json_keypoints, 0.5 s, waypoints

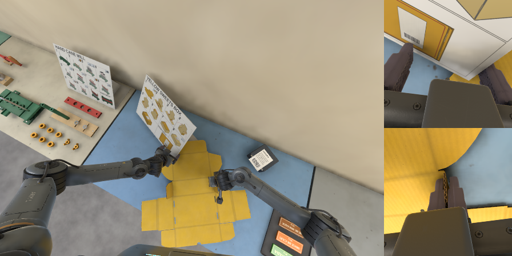R 261 -114 28, 2 10 -99, 19 -98 -10, 7. L 397 153 46, 51 -17 -84, -42 -90 -7, 94. Base. Camera 215 6 944, 36 4 -93, 10 -99 0
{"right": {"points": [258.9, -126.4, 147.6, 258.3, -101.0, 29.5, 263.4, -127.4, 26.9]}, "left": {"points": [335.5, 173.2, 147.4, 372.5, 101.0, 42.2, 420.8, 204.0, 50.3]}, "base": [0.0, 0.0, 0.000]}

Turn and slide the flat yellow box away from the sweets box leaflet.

{"right": {"points": [255.0, -135.8, 142.9, 254.7, -118.0, 23.8, 258.2, -138.1, 22.5]}, "left": {"points": [348.7, 181.1, 146.9, 390.2, 112.2, 41.2, 433.8, 216.8, 51.4]}}
